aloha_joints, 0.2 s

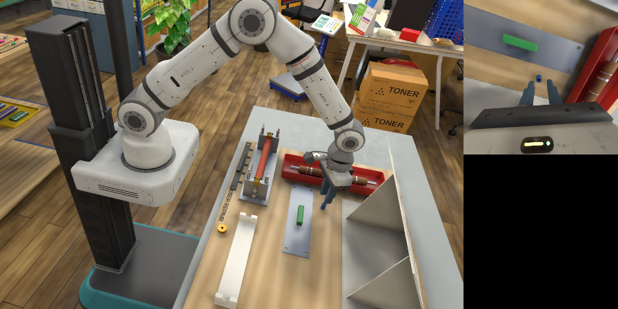R joints -2 39 99 0 41 -19, 616 17 66, 0 1 -100, -35 94 0, 25. Torso joints 484. Base. Camera 439 -695 733, -13 77 -63, 97 23 7
[-0.029, 0.680, 1.735, 0.008, 0.721, -0.336, 0.23, 0.484, 0.000, 0.000, 0.000]

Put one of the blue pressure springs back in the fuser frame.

[-0.024, 0.688, 1.728, 0.003, 0.715, -0.355, 0.23, 0.484, 0.000, 0.000, 0.000]
